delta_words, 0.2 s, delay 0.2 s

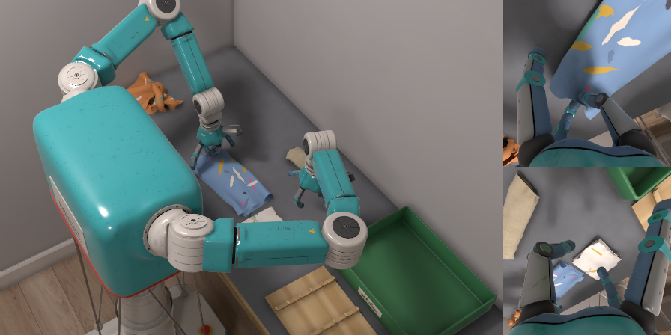R 184 1334 1038, -1 100 1, -83 -1 -56, 50, tips 0 -32 123, 96 0 109, 0 32 123, -95 0 110. L -91 1437 1283, 3 100 -4, 65 -5 -76, 0, tips 0 -8 119, 76 0 122, 0 -21 120, -75 0 122. Base. Camera 1484, 1 76 65, 100 -2 0

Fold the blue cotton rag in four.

R right 0 open 1t500500500i500500500m500500499r498500498 L right 8 up 13 near 10 tipaway 1t500490493i500500500m500517492r500500500 B500500500
